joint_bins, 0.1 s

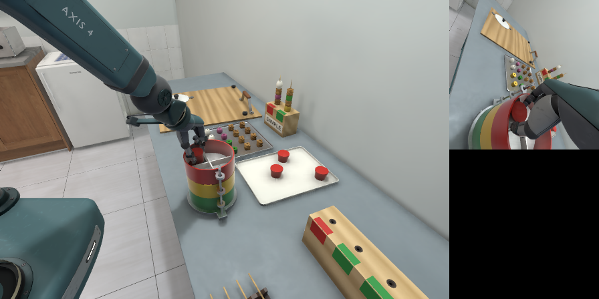R joints -57 12 130 1 -16, 311 391 1006, 15 -8 -99, 35 94 -2, 21, tips 15 22 124, 15 72 125, 6 44 70. Torso joints 665. Base. Camera 406 -118 1382, -3 81 -58, 100 2 -2

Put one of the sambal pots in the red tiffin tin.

128 129 128 128 128 49 128 127 128 128 130 128 128 128 128 128 128 128 128
